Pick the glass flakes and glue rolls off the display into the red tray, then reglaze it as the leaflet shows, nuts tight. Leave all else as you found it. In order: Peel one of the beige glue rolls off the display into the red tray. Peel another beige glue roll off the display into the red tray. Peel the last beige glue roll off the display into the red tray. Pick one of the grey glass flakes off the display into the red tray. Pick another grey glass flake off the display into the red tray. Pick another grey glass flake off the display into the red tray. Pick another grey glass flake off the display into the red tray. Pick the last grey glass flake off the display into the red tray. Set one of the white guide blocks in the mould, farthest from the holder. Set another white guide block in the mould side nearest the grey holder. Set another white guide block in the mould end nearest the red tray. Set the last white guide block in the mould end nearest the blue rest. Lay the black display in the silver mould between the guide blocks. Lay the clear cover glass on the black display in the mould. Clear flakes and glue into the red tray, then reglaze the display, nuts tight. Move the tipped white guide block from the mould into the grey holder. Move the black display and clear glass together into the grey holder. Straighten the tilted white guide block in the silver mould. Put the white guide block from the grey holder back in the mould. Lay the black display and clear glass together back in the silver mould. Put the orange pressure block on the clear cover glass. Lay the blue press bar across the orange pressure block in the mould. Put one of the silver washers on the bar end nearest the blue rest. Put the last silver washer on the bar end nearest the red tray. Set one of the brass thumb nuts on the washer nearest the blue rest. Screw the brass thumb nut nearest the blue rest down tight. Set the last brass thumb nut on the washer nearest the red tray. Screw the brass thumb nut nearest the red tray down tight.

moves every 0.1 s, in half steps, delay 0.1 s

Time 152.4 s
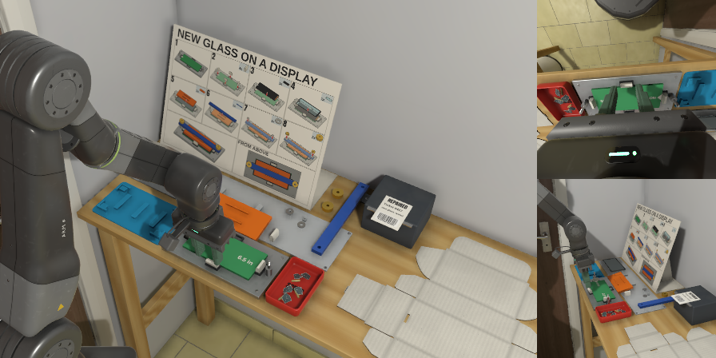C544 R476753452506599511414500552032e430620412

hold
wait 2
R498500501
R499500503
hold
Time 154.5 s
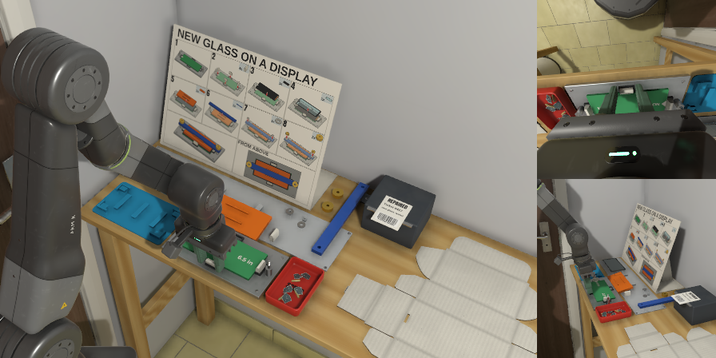C544 R476760453506599511415499552032e434623418

hold
hold
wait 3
R499492498495500503500
R498486497489500509500
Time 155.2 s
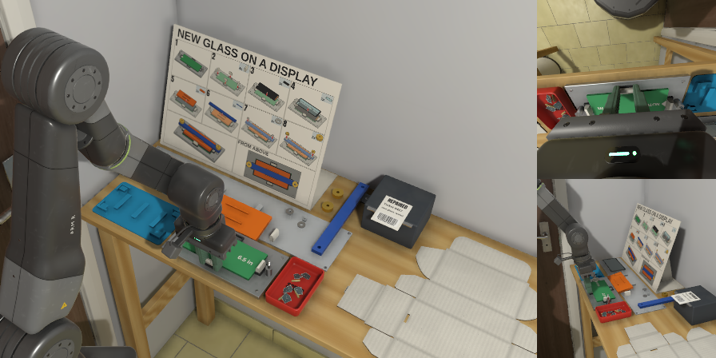C544 R476760453505599510415499552023e434623418

R499486498481500516500
R498490501473500521500
R499494503469498523500
R501494502470498524500
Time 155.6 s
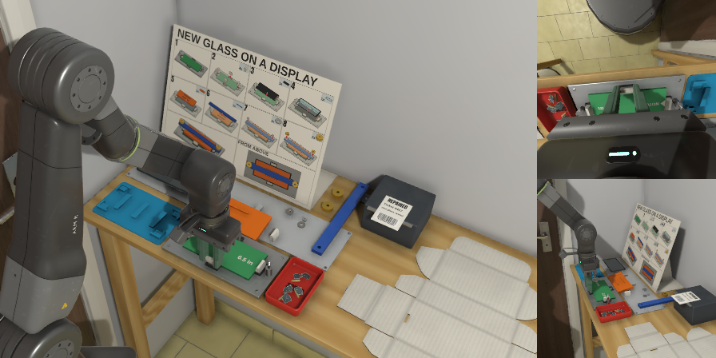C544 R476757453493600494415497552023e438625423

R501494502472500523500
R500496504472500523500
R500500504472498523500
R502502503473498521500
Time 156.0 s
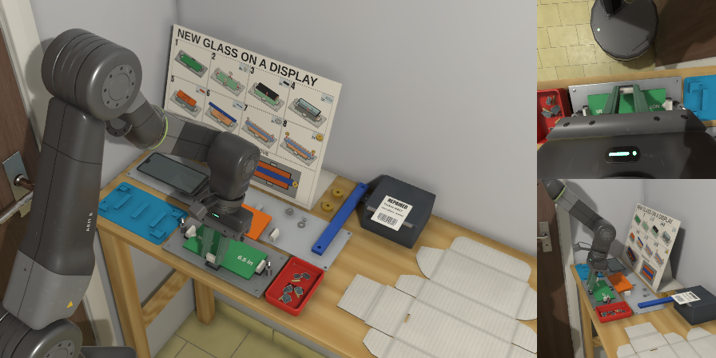C544 R476757454475593472415493552023e445633433

R500502500480500514500
R496504498491500508500
R495504496498500504500
hold
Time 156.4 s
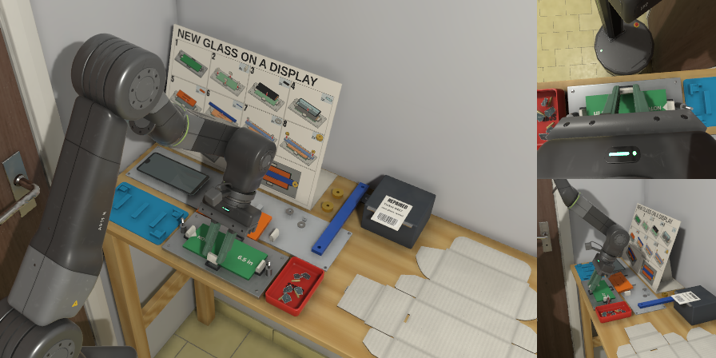C544 R477758454467586461416492553023e449637438

hold
hold
R499504498499500498500
R499510498
R502508499
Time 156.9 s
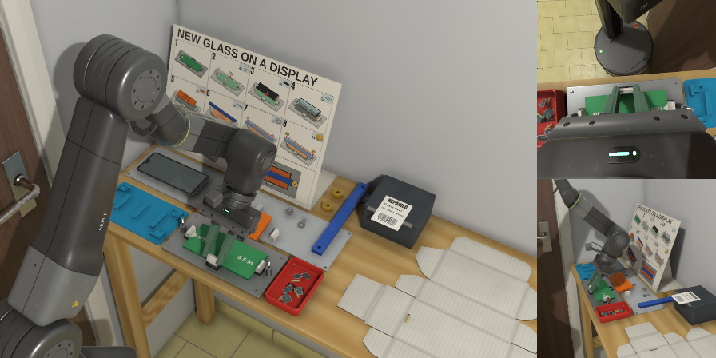C544 R477759454467586461416492553023e450638439

hold
R502502499506498490500
R502502499510498482500
R500504500512500481500
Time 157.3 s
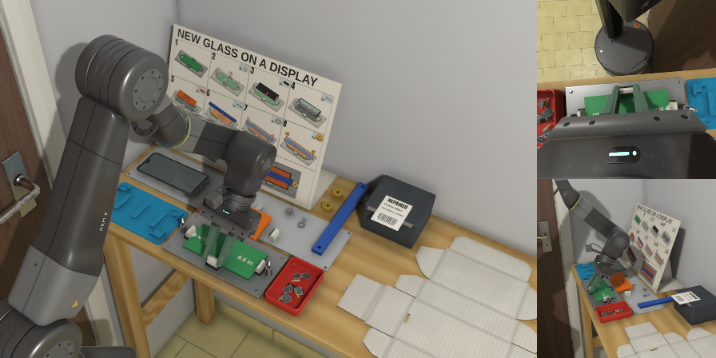C544 R477759454471588462415494552023e448636437

R500506500510500485500
R500508500506500490500
R499510498
hold
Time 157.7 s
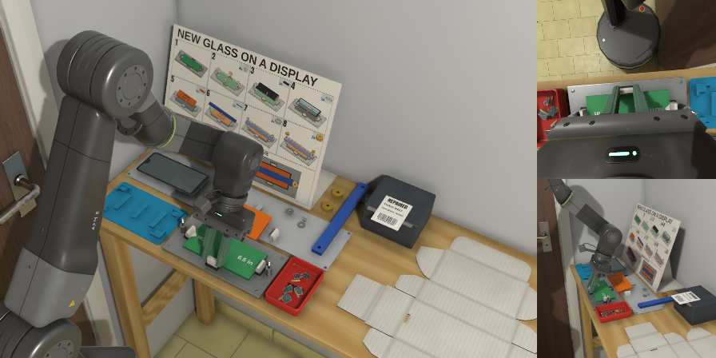C544 R477759454478592467415498552023e445634435

hold
R501504502
R502498503498500501500
R501496502495500507500
R499492503494500513500
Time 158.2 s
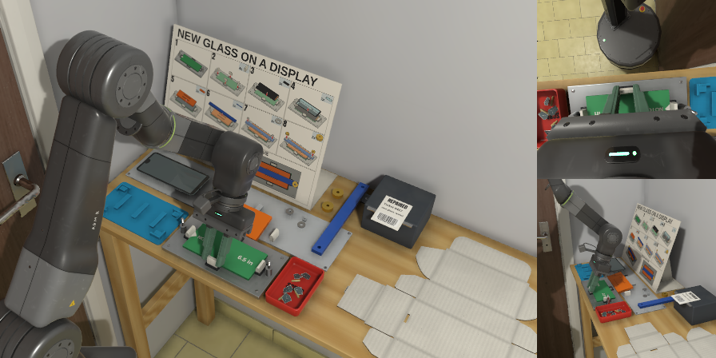C544 R477759454476591466415497552023e446635436

R498490501492500514500
R499492498491500512500
R498496497495500507500
hold
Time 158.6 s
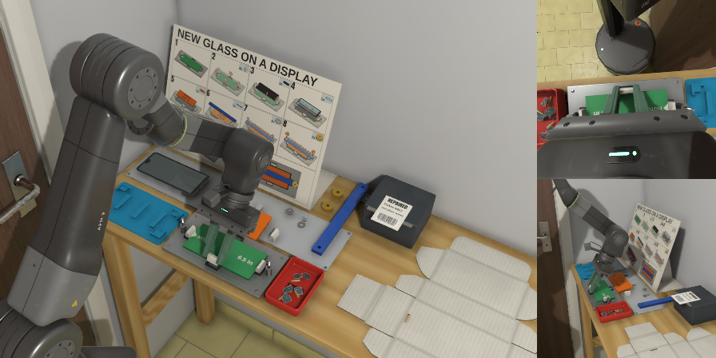C544 R477758454468586460415493553023e449637438

hold
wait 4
R496498498
hold
hold
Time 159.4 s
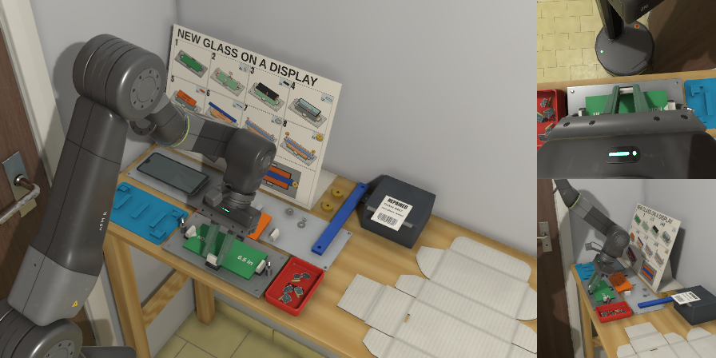C544 R477758454467586460415492553023e449637438

hold
R499504498
R499510498
R502508499
R504502500
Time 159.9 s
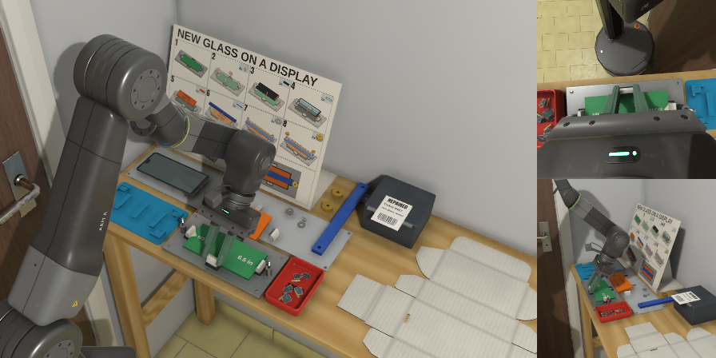C544 R477759454467586460415492553023e450638439

R502500499505500493500
R499502498510500482500
R499502498512500481500
R499500498510500485500
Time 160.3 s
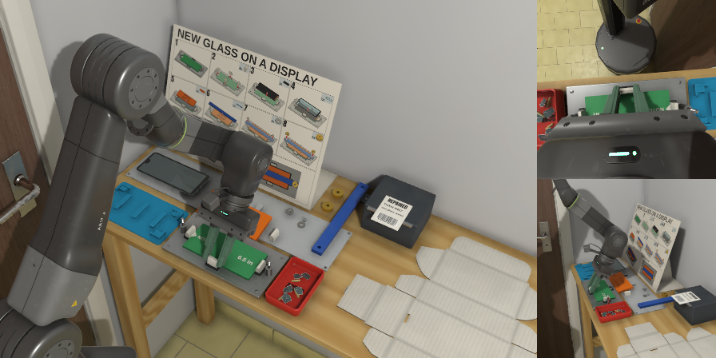C544 R477760454474590464415496552023e446635436

R497502499
R497504499502500496500
hold
hold
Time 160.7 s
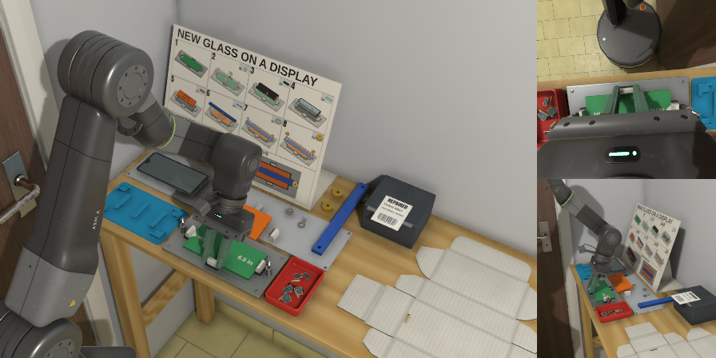C544 R477760454479592468415499552023e445634435

R499502498500500500510
R499502498500500500508
hold
hold
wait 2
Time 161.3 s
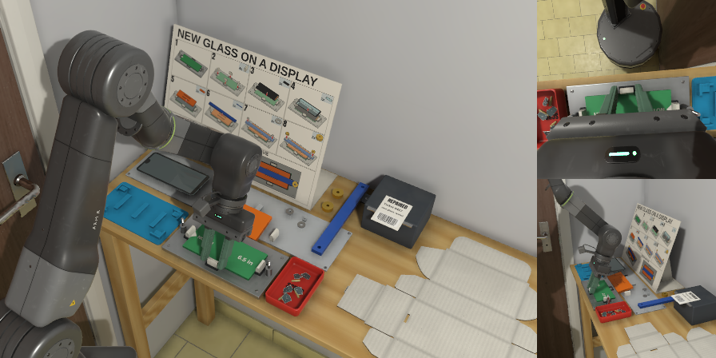C544 R477761454479592467415499552030e445634436

R497498499
R500486504501506497500
R505474509500514493500
R516468516501530486500
R528472521501546478500
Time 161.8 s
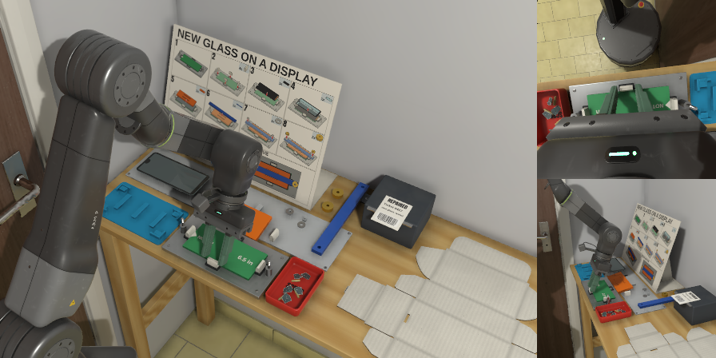C544 R478757455480593469419502559031e444632433

R537482524500554477500
R541490527503556477500
R543496526504558479500
R543498526504560479500
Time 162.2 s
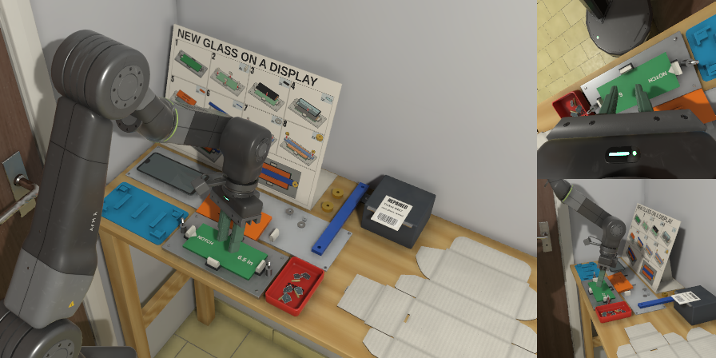C544 R487754461485596478451512586031e445632432

R543500526505560481500
R543498526508558482500
R543498526508558482500
R543498526507560484500
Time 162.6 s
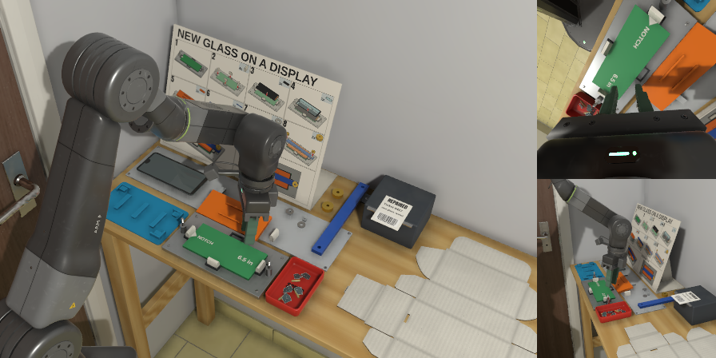C544 R497754467491599488496512599031e448633432

R543500526509560488500
R542500524511558487500
R532506519510550489500
R519510512508538493500
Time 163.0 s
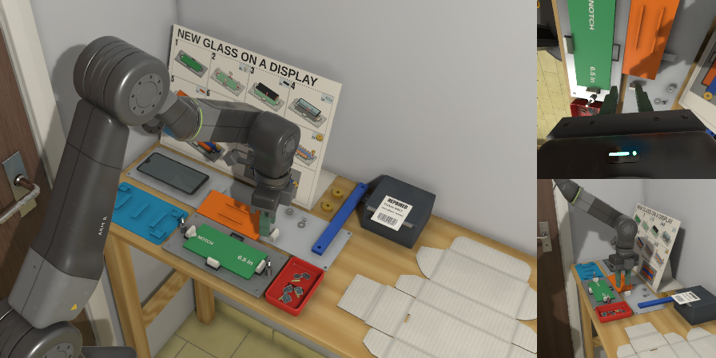C544 R506754473497600497540504592031e452635433

R508508507505522497500
hold
hold
R498498497
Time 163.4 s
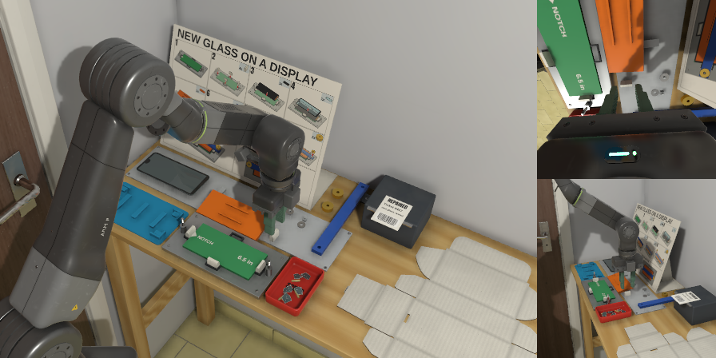C544 R508756475499600500553500585031e452636433

hold
hold
R499512498499498498500
R499524498
R499528498
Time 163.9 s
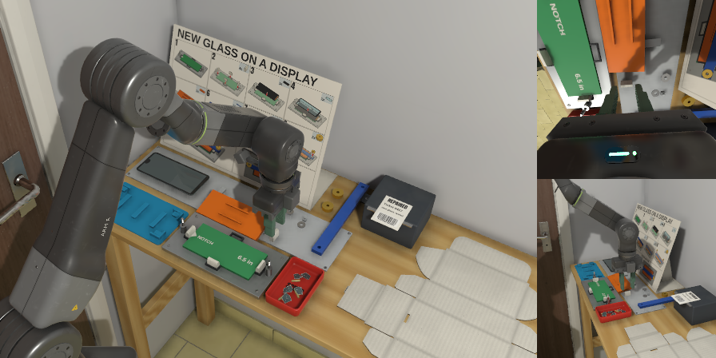C544 R508758474500600499552501586031e453637434

R499522498
R498514497
R497506499
R497502499
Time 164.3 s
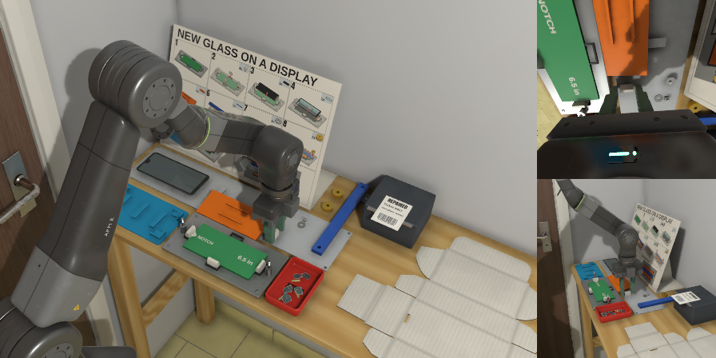C544 R508762474500600499552501586031e455638436

hold
hold
R499498498502500499469
hold
hold
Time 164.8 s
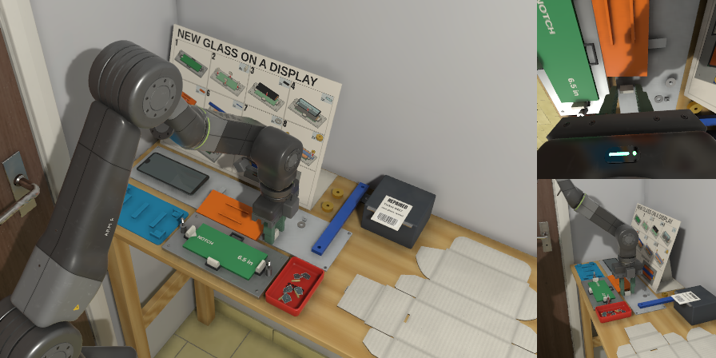C544 R508762474500600500552500586029e455638436

hold
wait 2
R499490498500492500500
R496482498500484500500
R496478498502474499500
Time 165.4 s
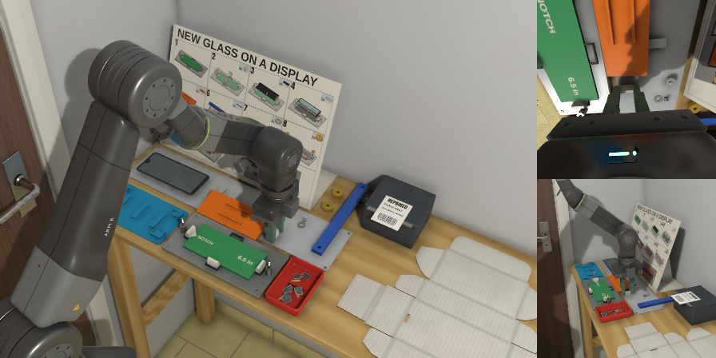C544 R508761474500600500548500588023e454637435

R494478497503468498500
R491478496504466500500
R487480498504466500500
R485482497503464498500
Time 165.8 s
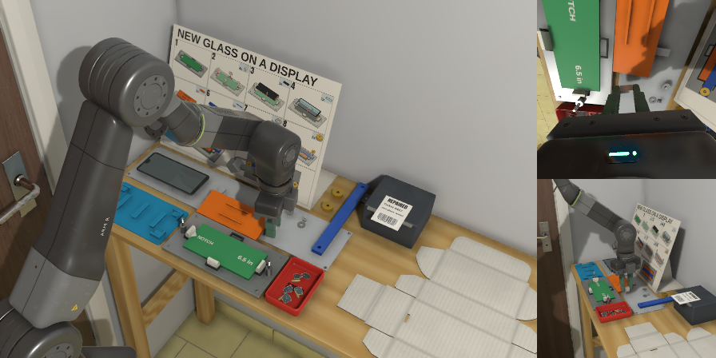C544 R507757474500600503526497597023e451634432

R482484497503464498500
R481486495503466498500
R478490494503466498500
R479490496503464498500
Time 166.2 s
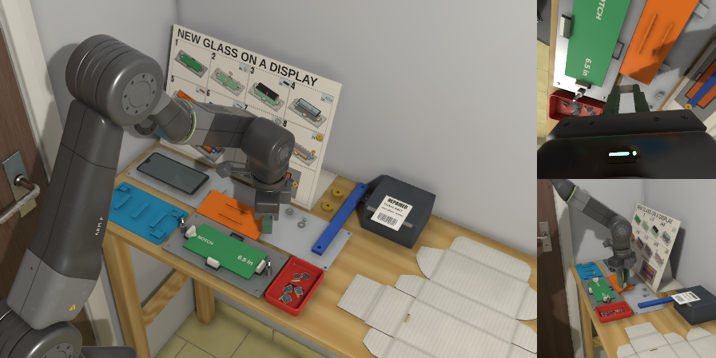C544 R503754473501600505499495600023e448631429

R479492496503464498500
R476494495502466496500
R476494495502466496500
R476496495502466496500
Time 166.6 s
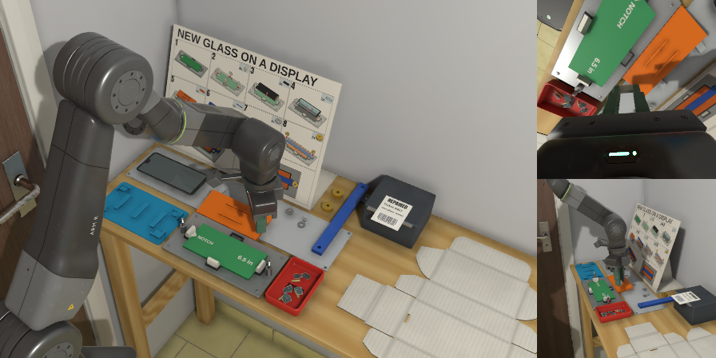C544 R498753473501600508472493596023e445629427

R476498495503466498500
R476498495503464498500
R476498495504464495500
R476502495504466495500
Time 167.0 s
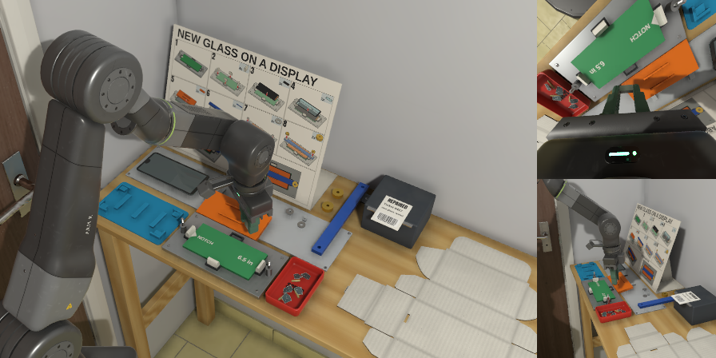C544 R494752472501599511447491584023e442627425

R477504497502466496500
R480506498502466496500
R481510499503466494500
R486514499503466494500
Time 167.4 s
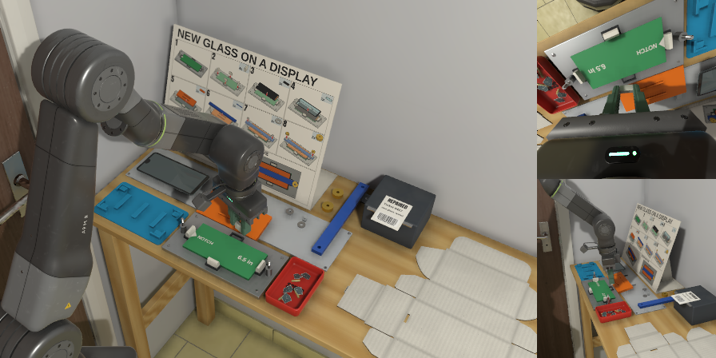C544 R489754472501599513427492568023e440627424

R490516499504470495500
R496516500502480496500
R498512501501490497500
R498506501500496500500
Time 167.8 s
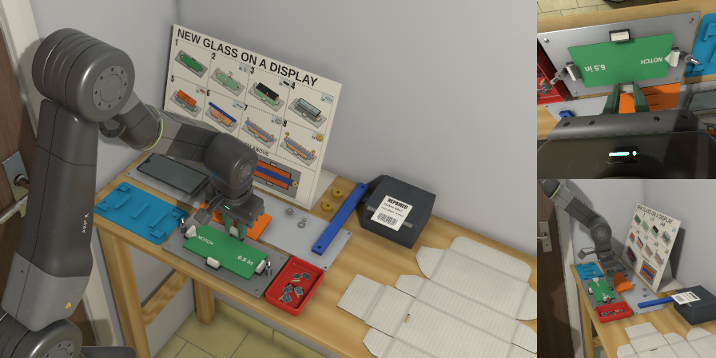C544 R488757472502599515415493552023e441628426

R497502499
hold
hold
R497504499
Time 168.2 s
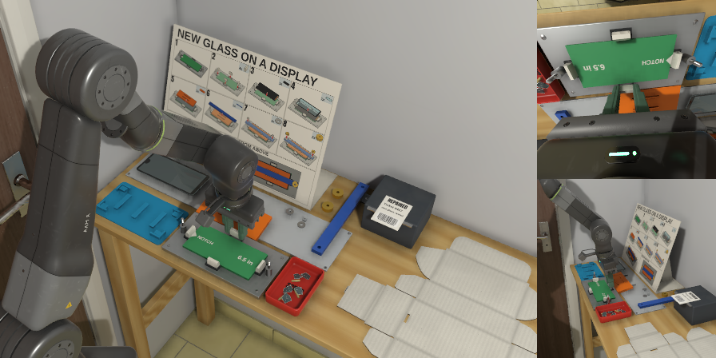C544 R488758472501599515414493551023e441628426

R497510499
R498508497
R499500494498500501500
R499498494489500502500
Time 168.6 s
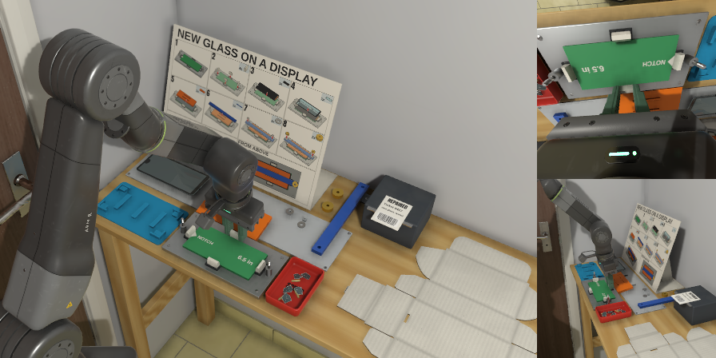C544 R488760472501599515414493551023e442628427

R498500497480500502500
R498502497478500501500
R498504497482500501500
R496504498
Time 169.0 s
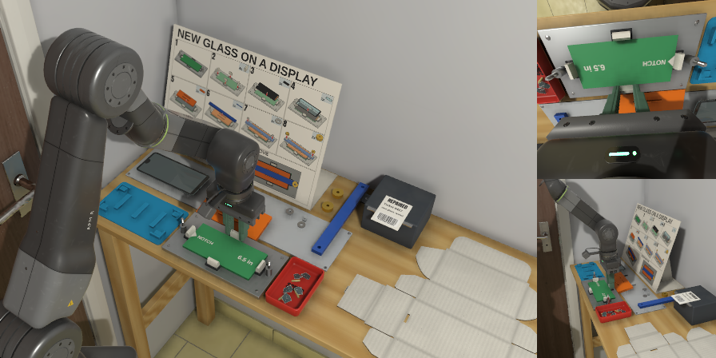C544 R488760472500600501414499552023e443631432

R497506499
hold
R498500497498500501500
hold
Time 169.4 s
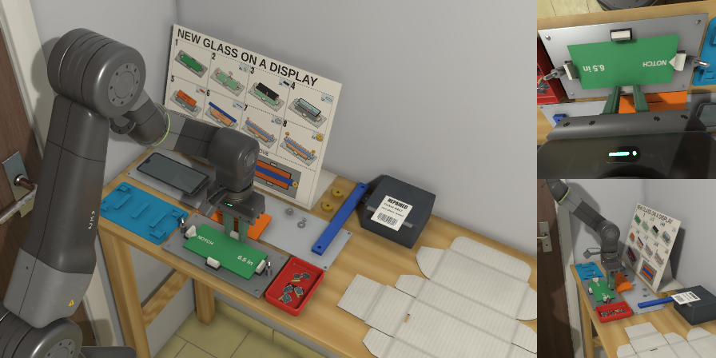C544 R488761472500600500414500552023e443631433

hold
R498498497500500500510
R498498497500500500508
hold
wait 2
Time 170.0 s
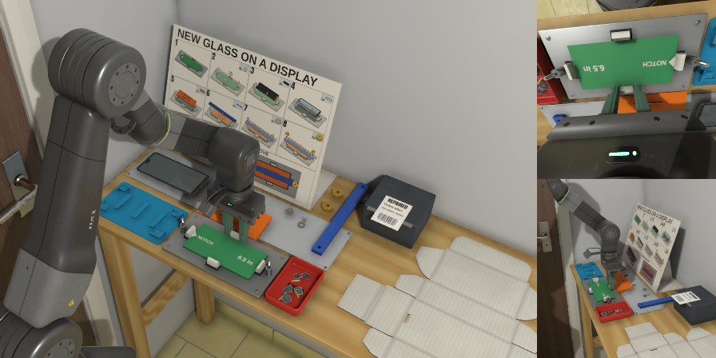C544 R488761472499600500415499552031e443631433

hold
R498496501
R497480502500494500500
R492464507500482500500
R476466530502460499500
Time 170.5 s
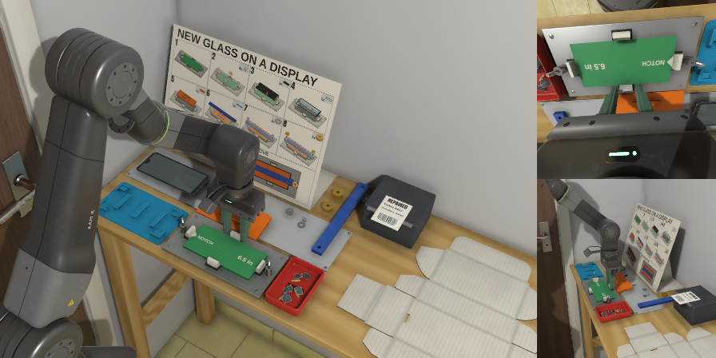C544 R487757473499600500411499546031e441630431

R459476556502442499540
R448488570500432500540
R447496572500430500540
R447498572500430500540
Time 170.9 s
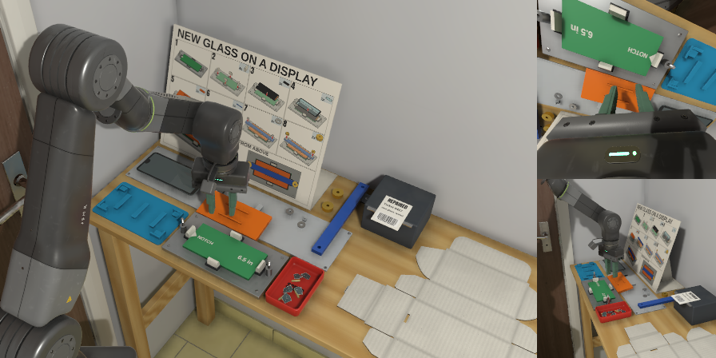C544 R477754487500600500400500499053e435631436

R447498572502430499532
R445498572502430499500
R446498573500430500500
R447500572500430500500
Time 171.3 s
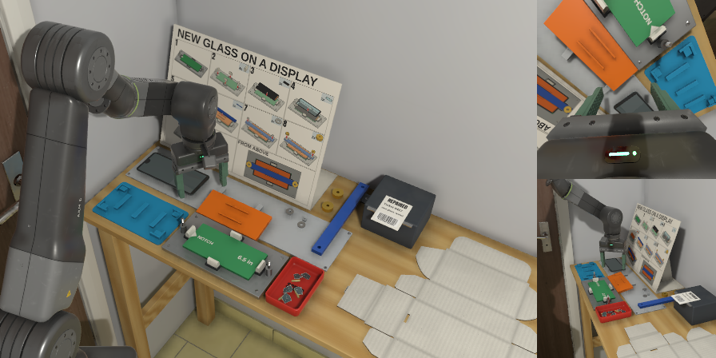C544 R466754504500600500415500448085e430634444

R450500569503432501500
R458506555503442501500
R469512539500456500500
R484510521500476500500
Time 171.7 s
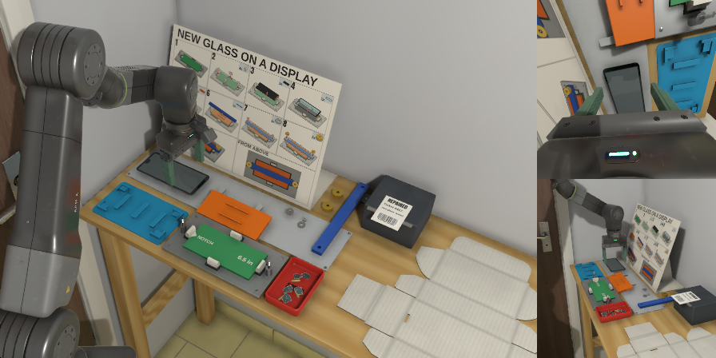C544 R457756516500600500445500416085e426639451

hold
hold
hold
hold
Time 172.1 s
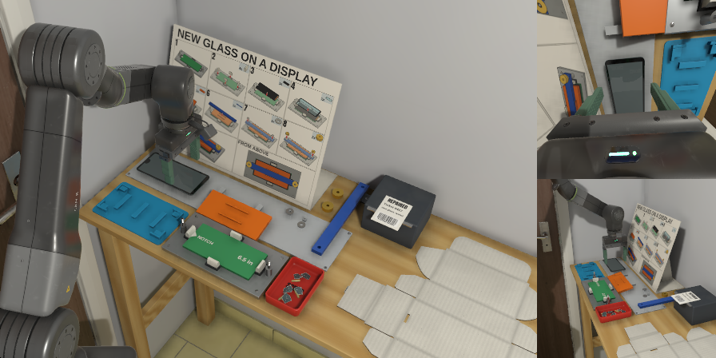C544 R456756517500600500448500415085e426639451

hold
R499512498500498500500
R498526497
R498530497
R498524497
R499516498
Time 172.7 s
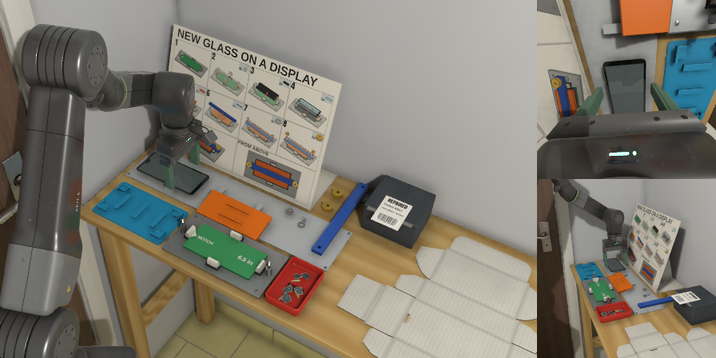C544 R456761517500600500448500414085e426642454

hold
hold
R499498498500500500484
hold
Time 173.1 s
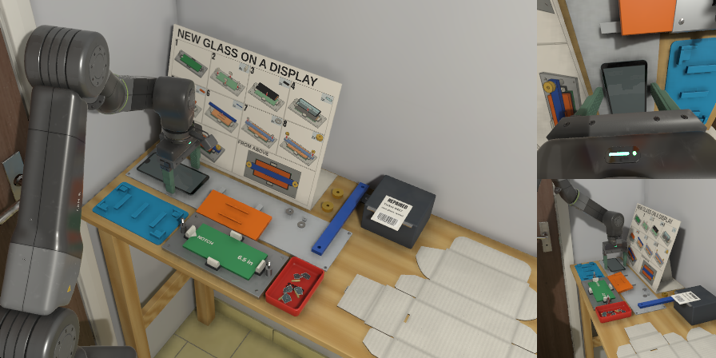C544 R456763517500600500448500414085e426642455

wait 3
R499498498500500500496
hold
hold
R499484498
R501468495
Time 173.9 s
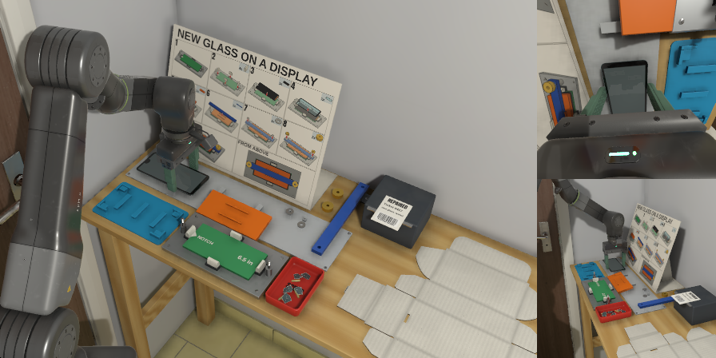C544 R456762517500600500448500414073e426642454

R511448475
R524440454
R537452432
R546474415
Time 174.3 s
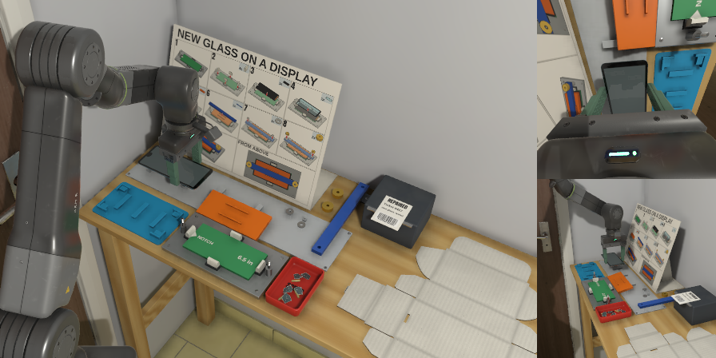C544 R461751508500600500448500414073e427634444

R550490408
R551496405
R549498406
R549498406
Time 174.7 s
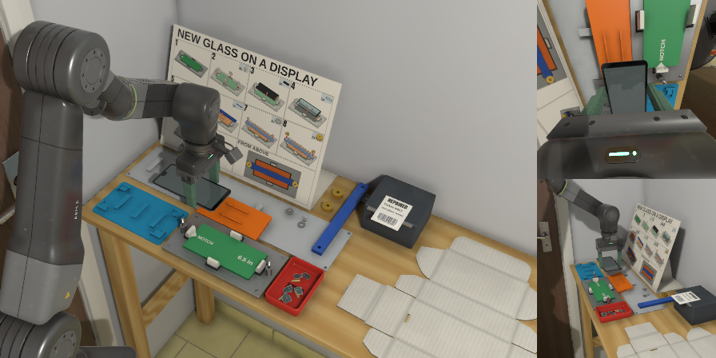C544 R472750488500600500448500414073e432629433

R550498408
R550500408
R549506409
R545514414
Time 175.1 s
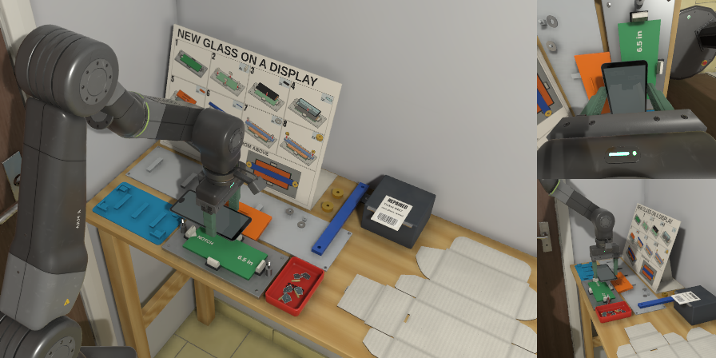C544 R484751468499600500448500414073e437625424

R532528440
R516540468
R505528488
R499508498500502500500
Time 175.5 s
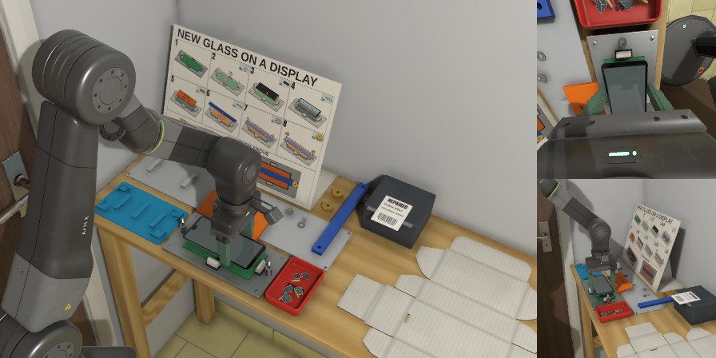C544 R489758459500600500448500414073e442627424

hold
R497498499
hold
R497502499
R500504500
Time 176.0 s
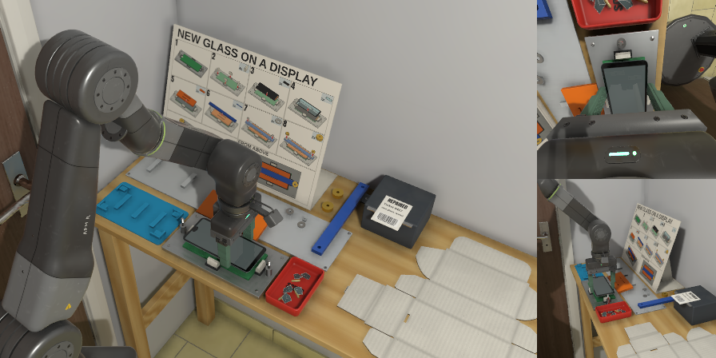C544 R489758459500600500448500415073e442627424

R500508500
R499510498
R497512499
R497510499
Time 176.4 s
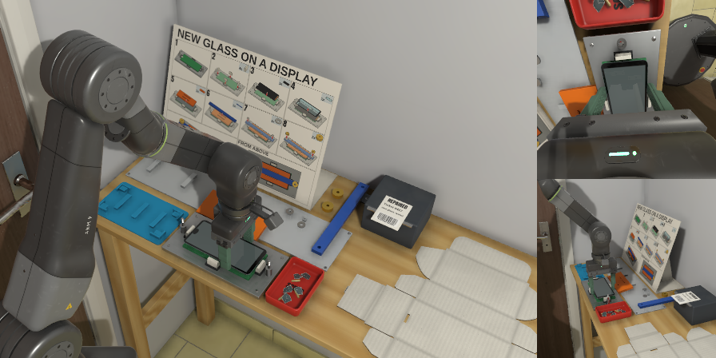C544 R489760459499600500448500415073e443628426

R497506499
R499502498501500497510
hold
R497500499500500500500
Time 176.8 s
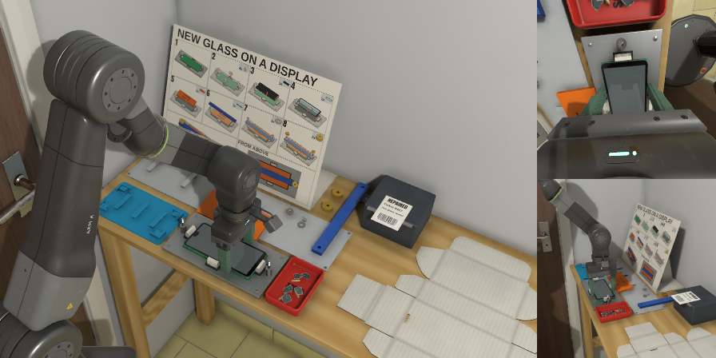C544 R489761459501600500448500415073e443629427

hold
hold
hold
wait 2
R498478501502500499500
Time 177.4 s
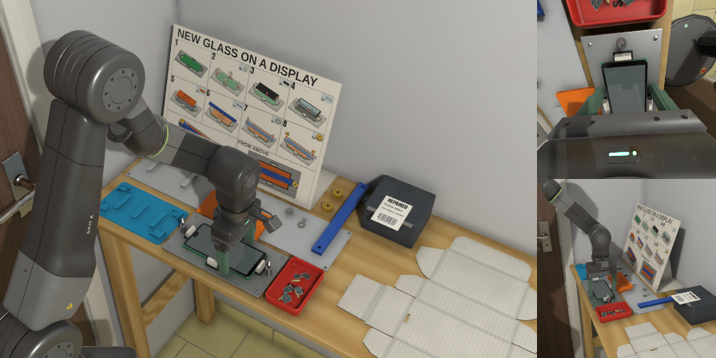C544 R489762459500600500448500415083e444629427

R497458511505500497464
R494454541510500494500
R489462572512500493500
R485476592514500492500
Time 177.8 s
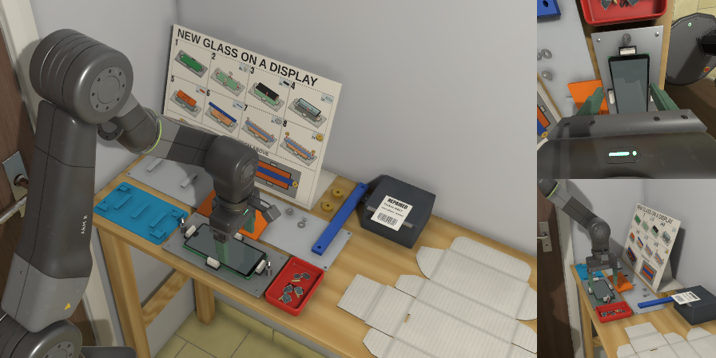C544 R488754466503600505448506415083e438626424

R485492597516498491500
R487506581514500492500
R492512558510500494500
R497508530
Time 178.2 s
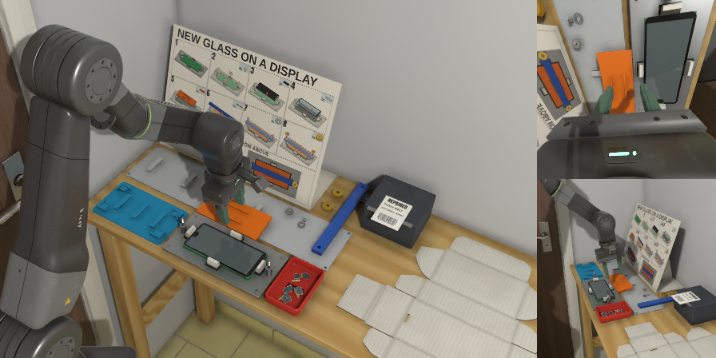C544 R485753485509599514449517416047e436628430

hold
hold
hold
hold
